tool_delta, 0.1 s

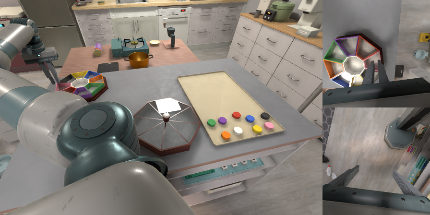R 526 245 -250, 0 100 0, -47 0 88, 128. L -562 450 665, -1 100 0, -92 -1 -38, 12. Base. Head 62 44. Camera 539, 0 70 72, 100 0 0

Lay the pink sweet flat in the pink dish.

R500500500500500500500 L541443492500500500530 B500500500
